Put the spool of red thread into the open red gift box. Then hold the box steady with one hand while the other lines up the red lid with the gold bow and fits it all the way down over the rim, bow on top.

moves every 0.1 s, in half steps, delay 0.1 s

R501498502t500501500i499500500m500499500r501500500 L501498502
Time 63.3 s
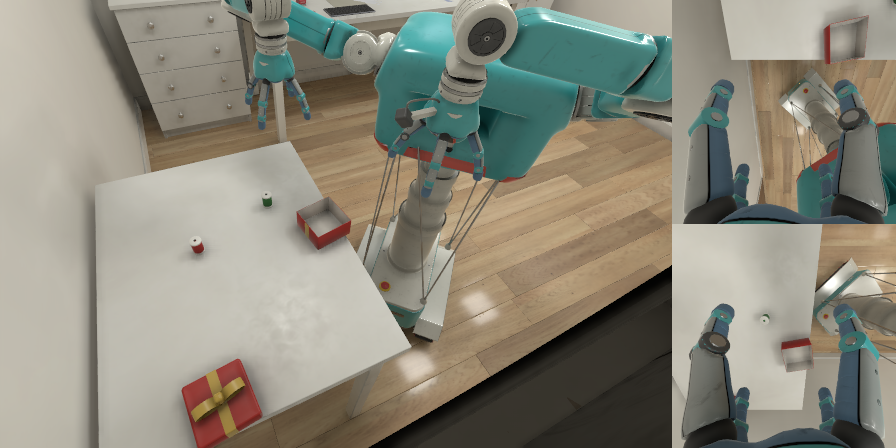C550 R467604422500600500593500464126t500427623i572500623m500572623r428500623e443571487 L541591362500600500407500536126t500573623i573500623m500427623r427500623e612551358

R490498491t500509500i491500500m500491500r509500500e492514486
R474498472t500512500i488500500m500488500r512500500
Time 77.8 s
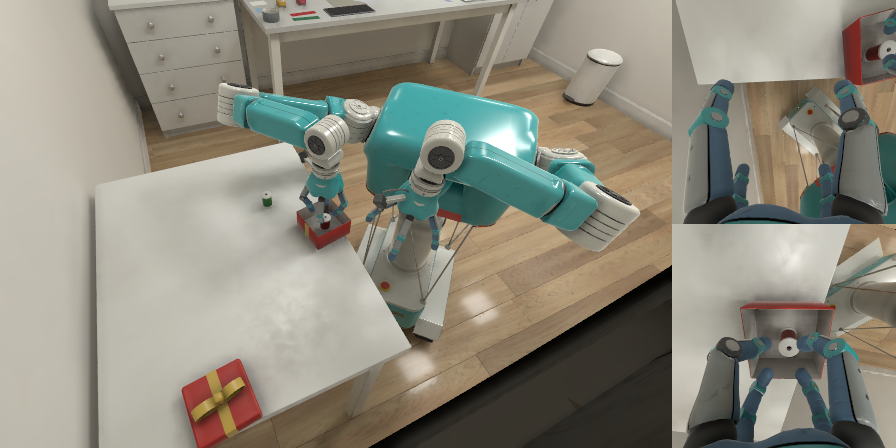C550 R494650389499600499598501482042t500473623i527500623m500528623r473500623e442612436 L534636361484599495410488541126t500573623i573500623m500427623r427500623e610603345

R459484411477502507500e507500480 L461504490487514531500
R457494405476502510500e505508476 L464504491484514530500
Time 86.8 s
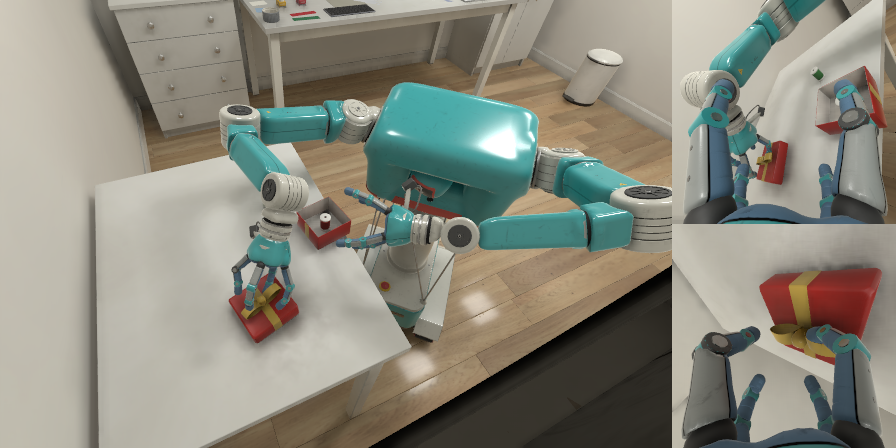C550 R462651330476576440595504468082t500453624i546500624m500549624r454500624e443622426 L510634366409522535539514591126t500573623i573500623m500427623r427500623e627598342

R500492504522522485500t500487499m500511499r486500499 L495504509482528518500
R498494505522522485500i505500500 L492504512482528518500
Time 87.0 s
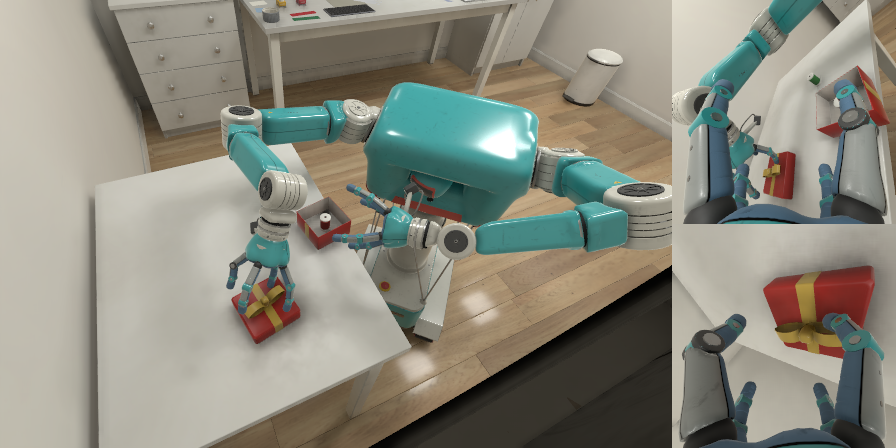C550 R462650330477582447593502462114t500438624i564500623m500565624r438500624e445621423 L509634367411519542546522586126t500573623i573500623m500427623r427500623e625599342

R499494503521522483500i501500500 L494506511483526518500
R499494503523522482500t500499500r499500500 L496510510483526518500e469514504
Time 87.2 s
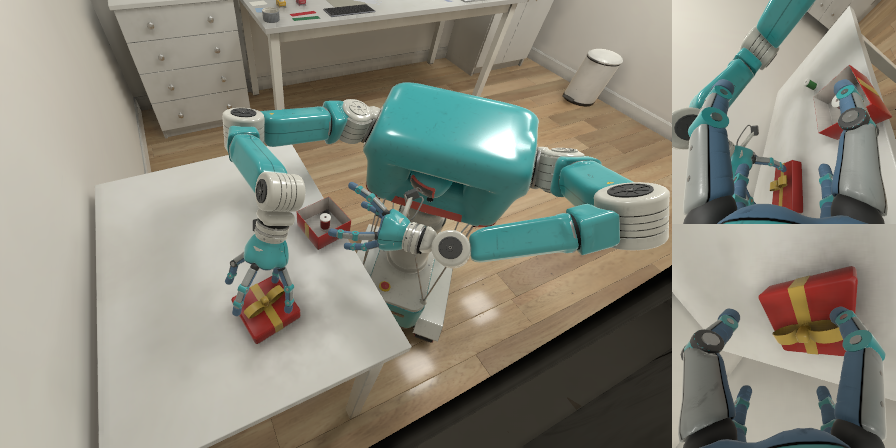C550 R462650331478587456589500455122t500433623i569500623m500569623r432500623e447620419 L509635369415516551553532579126t500573623i573500623m500427623r427500623e621600342

R497494503524522484500 L494514511482528520500
R497496503524520484500 L493516509482528520500
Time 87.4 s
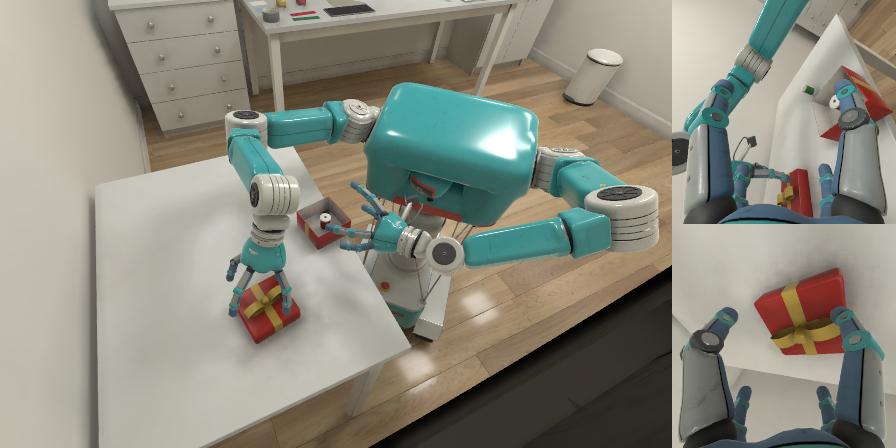C550 R462649331481592465585498447124t500432623i569500623m500569623r432500623e450619416 L508636370420514558558540571126t500573623i573500623m500427623r427500623e618601343

R499496503523520482500 L493522509483526518500
R500496504521520483500 L494524511483526518500
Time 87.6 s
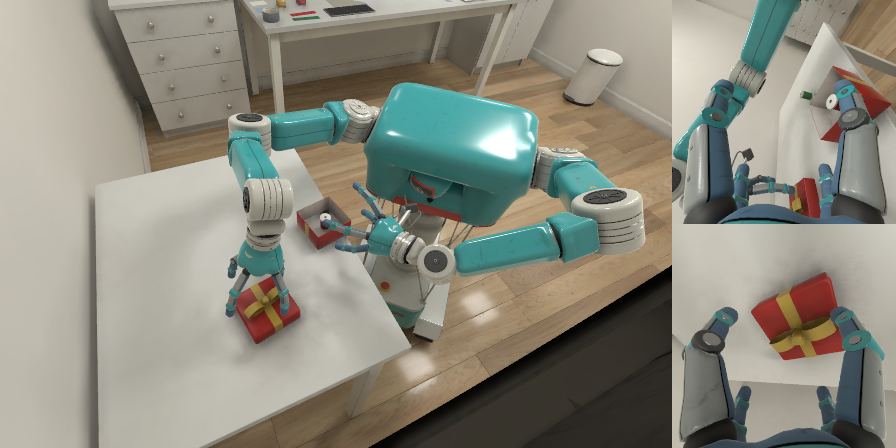C550 R462649332485596475581497441124t500432623i569500623m500569623r431500623e452619412 L507638371425512565562549562126t500573623i573500623m500427623r427500623e614604343

R498494505522520485500 L494526511483526518500
R500494504522520485500 L495526509483526518500
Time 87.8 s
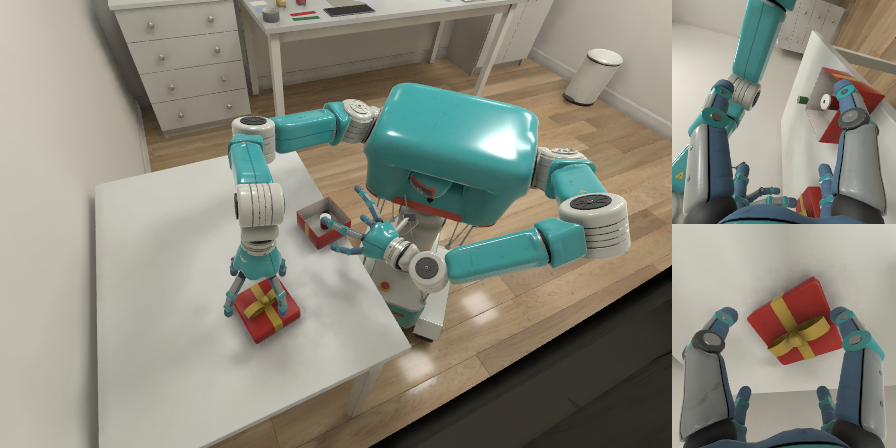C550 R462649332490598484576497435124t500432623i569500623m500569623r431500623e455618409 L507641372431512571564557552126t500573623i573500623m500427623r427500623e611608343

R499496503518518486500 L495522509484524515500
R499496503513514490500 L497516508487518512500
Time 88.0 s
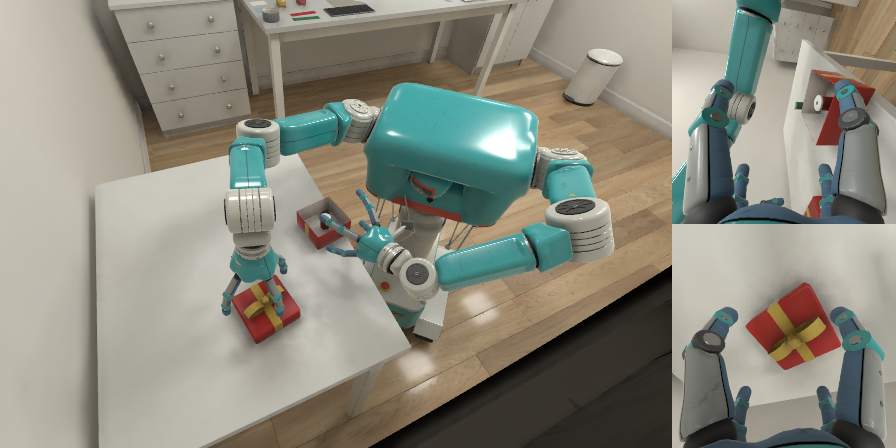C550 R462649333495600493571498429124t500432623i569500623m500569623r431500623e458618405 L506644373438512577565564542126t500573623i573500623m500427623r427500623e606611344

R499496503509508494500 L499508507492510507500
hold
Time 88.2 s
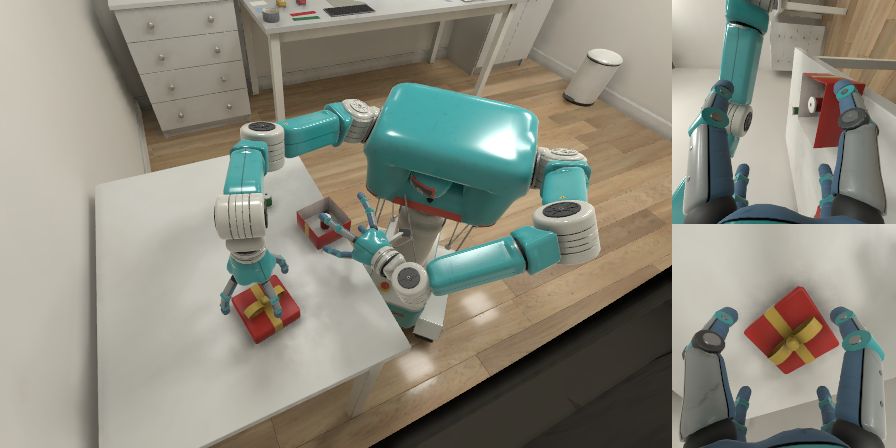C550 R462649333499600498567499425124t500432623i569500623m500569623r431500623e461617403 L506647374443514581564569534126t500573623i573500623m500427623r427500623e603614345

hold
L501498502500500500500
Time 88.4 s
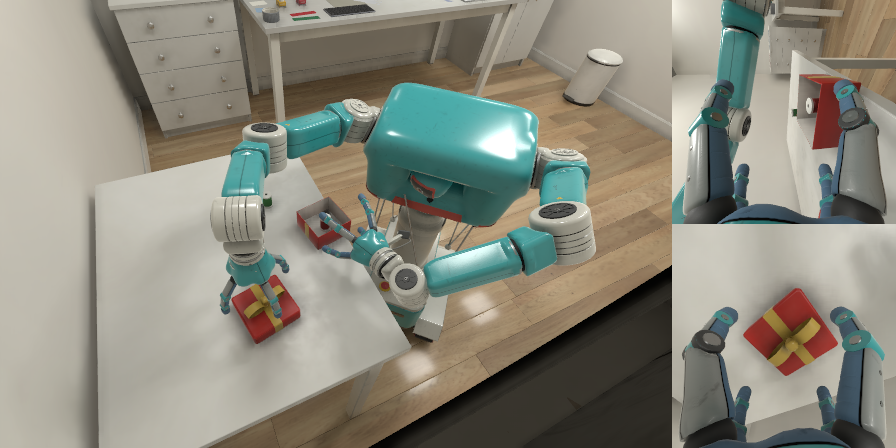C550 R462649333500600500566500425124t500432623i569500623m500569623r431500623e462617402 L506647374444514582564570532126t500573623i573500623m500427623r427500623e603614345

hold
hold
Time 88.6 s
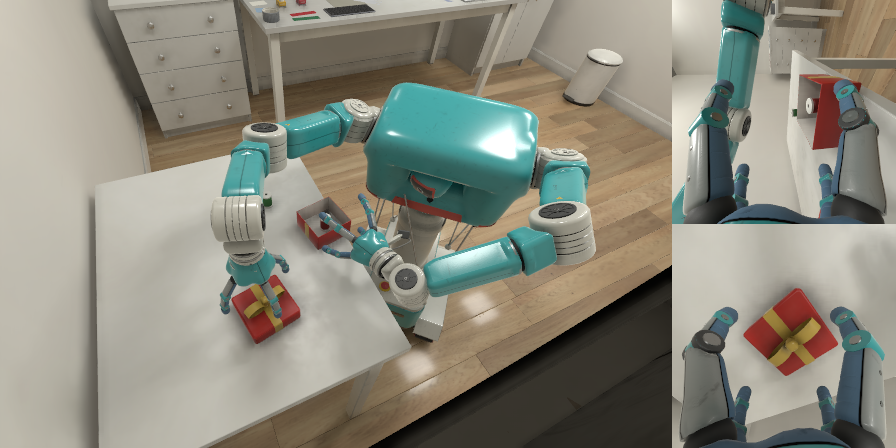C550 R462649333500600500566500425124t500432623i569500623m500569623r431500623e462617402 L506647374444514582564570532126t500573623i573500623m500427623r427500623e603614345

hold
Lt500502499i501500499m500499499r499500499
Lt500510495i510500495m500490495r490500495
Lt500521487i522500487m500478487r478500487
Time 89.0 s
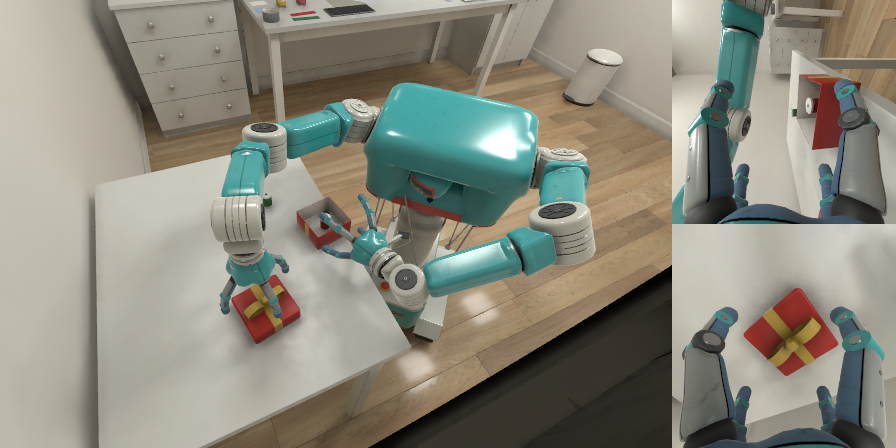C550 R462649333500600500566500425124t500432623i569500623m500569623r431500623e462617402 L506647374444514582564570532126t500574623i573500623m500427623r427500623e603615345

R501496502 Lt500527481i528500480m500472480r472500480
Lt500521482i523500480m500477480r477500480
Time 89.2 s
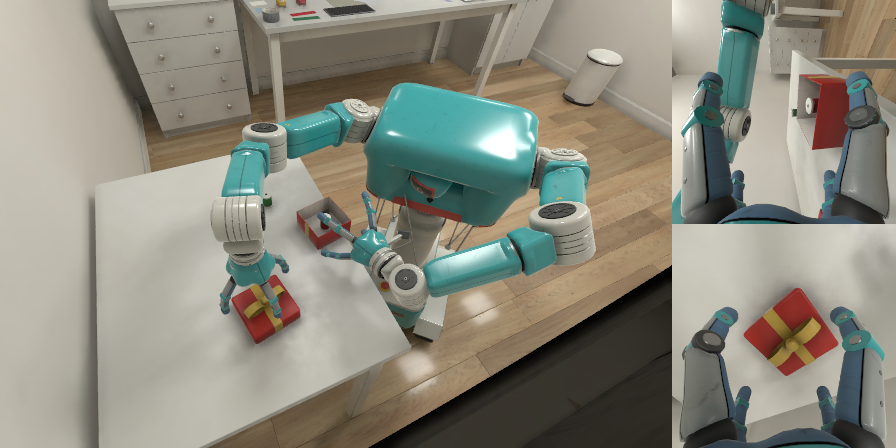C550 R462649333500600500566500425124t500432623i569500623m500569623r431500623e462617402 L506647374444514582564570532126t500588615i587500616m500413616r413500616e603615345

Lt500512488
Lt500505494
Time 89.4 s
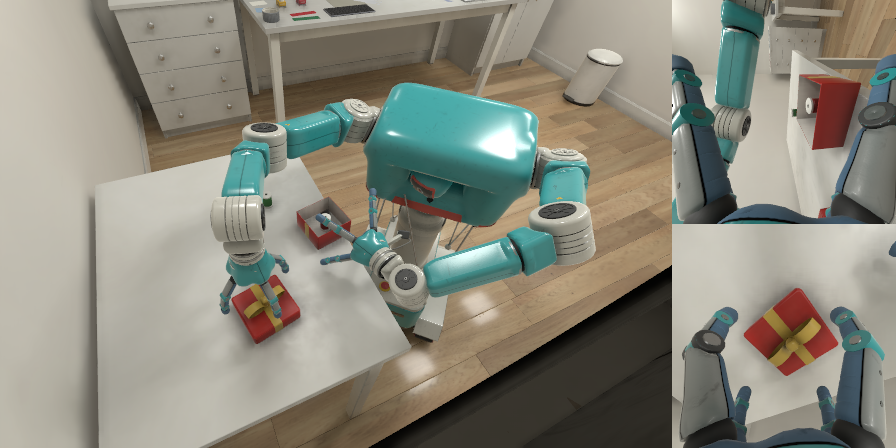C550 R462649333500600500566500425124t500432623i569500623m500569623r431500623e462617402 L506647374444514582564570532126t500602603i601500604m500399604r399500604e603615345

hold
hold
R508518499500508500500 L490506517t500498502i497500503m500503503r503500503
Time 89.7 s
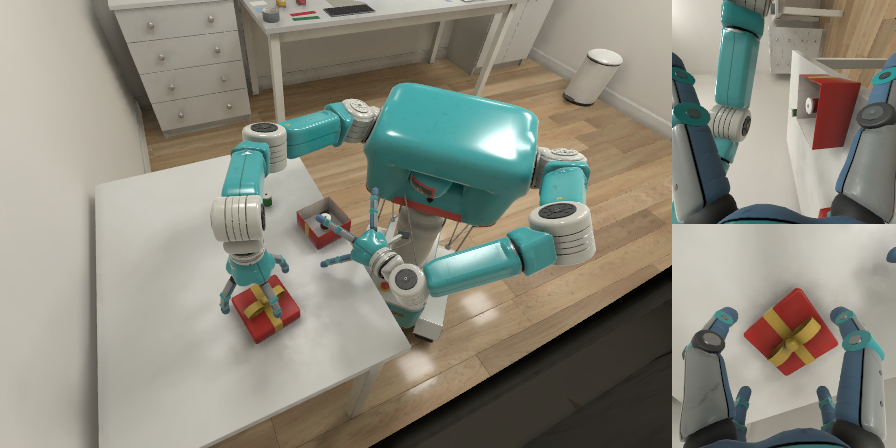C550 R462649333500600500566500425124t500432623i569500623m500569623r431500623e462617402 L506647374444514582564570532126t500603601i603500601m500397601r397500601e603615345

R516542498500516500500 L479516532
R516556498500514500500 L475518540
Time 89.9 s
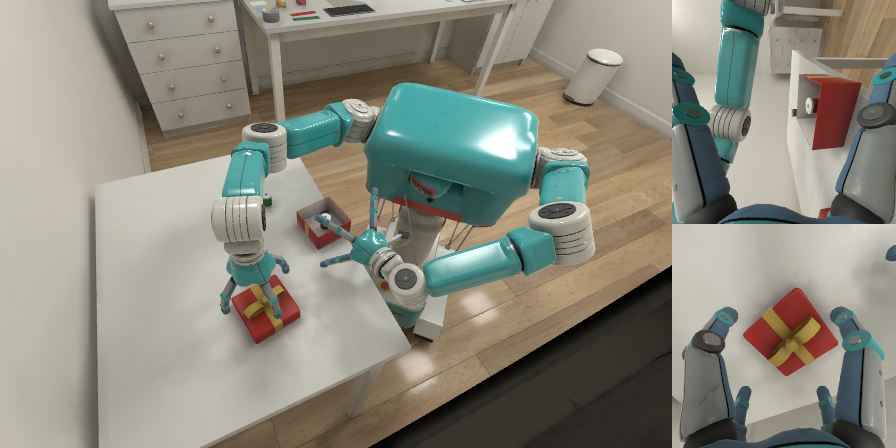C550 R462650333500600500564500423124t500432623i569500623m500569623r431500623e461618402 L505648375444514582564570532126t500603601i602500602m500398602r397500602e602615345

R512556497500510500500 L476514538i501500499m500499499r499500499
R506550500500506500500 L479512534
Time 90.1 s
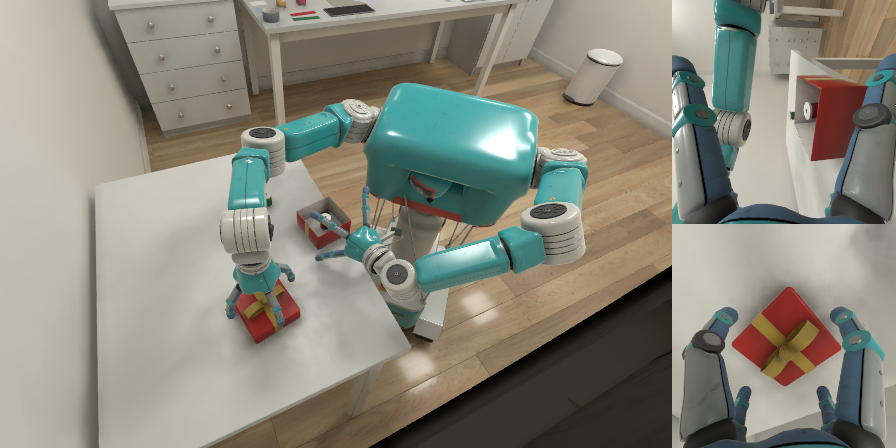C550 R464657332500600500560500420124t500432623i569500623m500569623r431500623e460621402 L502650379444514582564570532126t500600604i598500607m500402607r402500607e599616346

R503542501 L483508526t500499500
R501524502 L490502517t500495503i501500499m500499499r499500499
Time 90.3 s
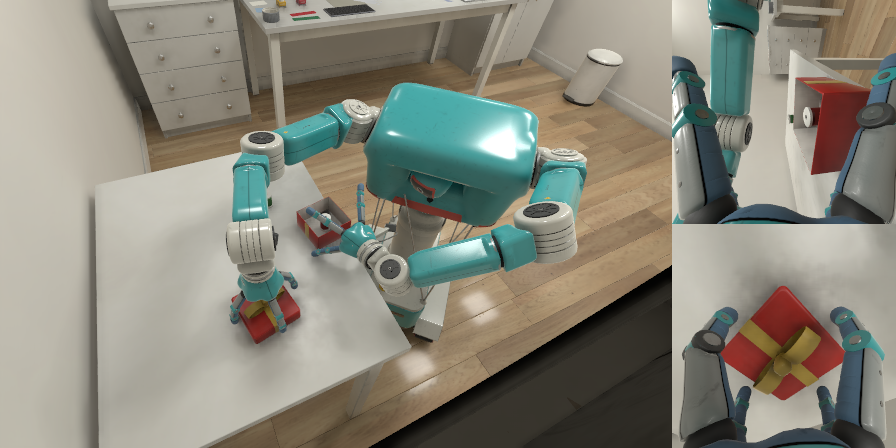C550 R465663332500600500557500418124t500432623i569500623m500569623r431500623e460624402 L500652383444514582564570532126t500601603i599500606m500401606r401500606e597618348

R501506502
Lr501500500
